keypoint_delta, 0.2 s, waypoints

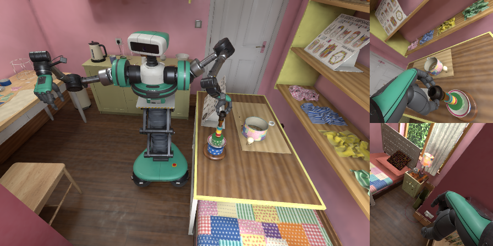R -598 497 717, 17 99 1, 12 -1 -99, 39, tips 15 10 125, 15 83 126, 6 44 74, -10 40 66, -21 39 59. L 231 579 795, 1 100 1, -91 2 -41, 35, tips 14 -22 124, 24 -72 125, 6 -72 126, -10 -41 65, -21 -40 59. Base. Camera 1705, 2 64 77, 100 -3 0

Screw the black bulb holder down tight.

R499500501500498506502499497t500500500i500501500m500500500r500500500l501500500 L501500501508500505490500496t501492500i499505500m500506500r500501501l500500499 B499500500
